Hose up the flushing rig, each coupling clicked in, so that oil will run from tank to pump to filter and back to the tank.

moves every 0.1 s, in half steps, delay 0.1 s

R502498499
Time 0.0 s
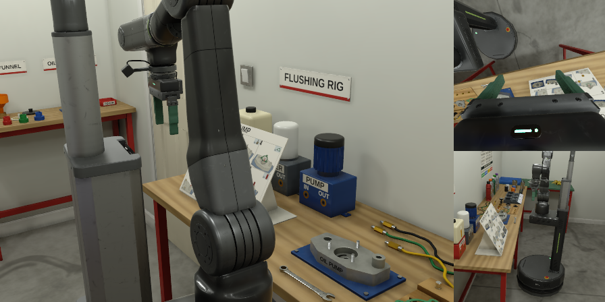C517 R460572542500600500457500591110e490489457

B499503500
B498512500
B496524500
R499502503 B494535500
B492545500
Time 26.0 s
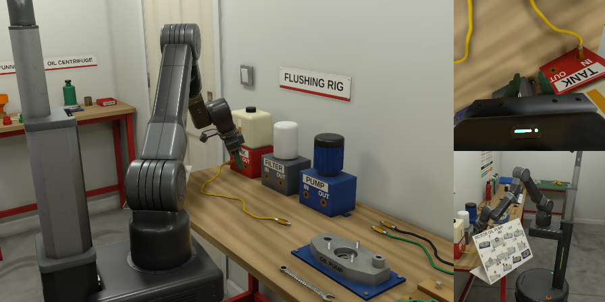C517 R509638653530593524484480597038e469521578

R537498390491538500500
R537498390491538500500
R537500390491538500500
R537502390492538501500
R535502391492538501500
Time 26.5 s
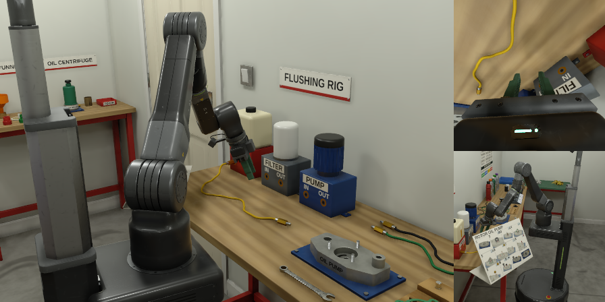C517 R519638624535594505518488598038e473513569

R533504391492538501500
R533506391490538502500
R535510391491538504500
R535512391493538503500
R535520391493536503500
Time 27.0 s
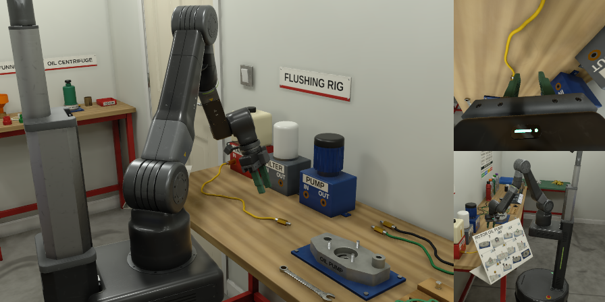C517 R529640596531594486551496586038e480509562

R531524401493532503500
R518518437495520502500
R507506475498508501500
hold
hold
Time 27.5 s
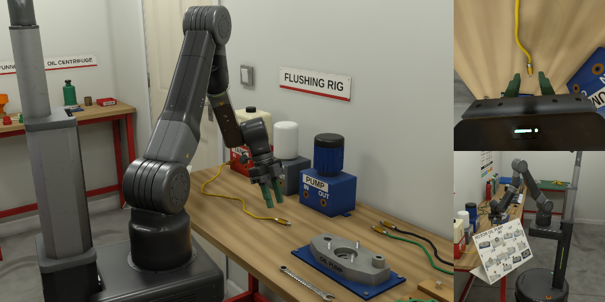C517 R534644579525594477567500574038e488510559

hold
hold
R511534491500498500500
R519568483
R519568483
R511542486
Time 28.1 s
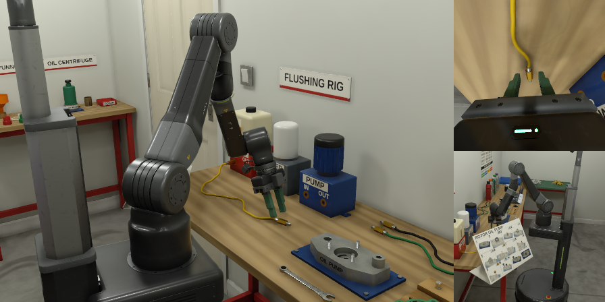C517 R537655577525594477566501575038e494516565

R505518491
R500504496
hold
hold
hold
R499498498500498500462
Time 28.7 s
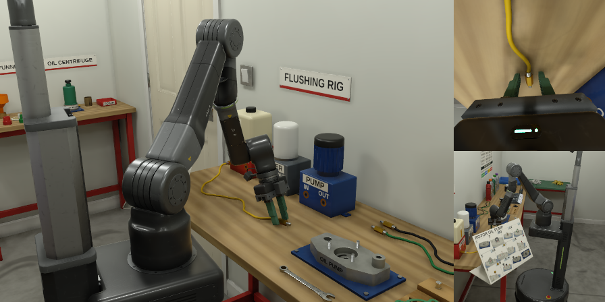C517 R538657576525594477566500575038e496518566

hold
hold
hold
hold
hold
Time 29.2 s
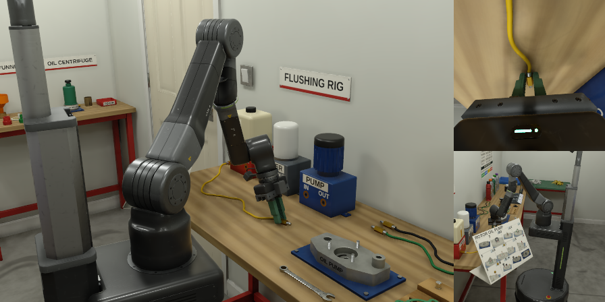C517 R538657576525594477565501576015e496518566

R498494501
R497464517502488499500
R493434534502472499500
R491428543500466500500
R492440545500466500500
